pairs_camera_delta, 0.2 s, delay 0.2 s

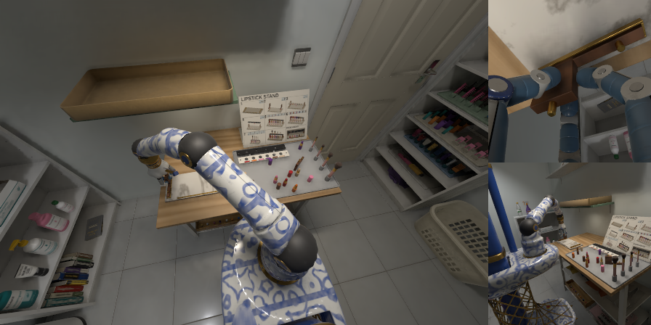R -389 85 814, -6 55 83, -75 53 -40, 17, tips 0 -18 146, 14 8 146, -14 7 146. Base. Head -11 54. Camera 771, 0 -59 -80

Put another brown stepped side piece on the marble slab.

position x=+3 y=-22 z=-29 grip=+8 thumb thumb_x=+0 thumb_y=-3 thumb_z=+0 index index_x=+4 index_y=+2 index_z=+1 middle middle_x=-5 middle_y=+3 middle_z=+1 | head pan=+0.1 tilt=+0.0
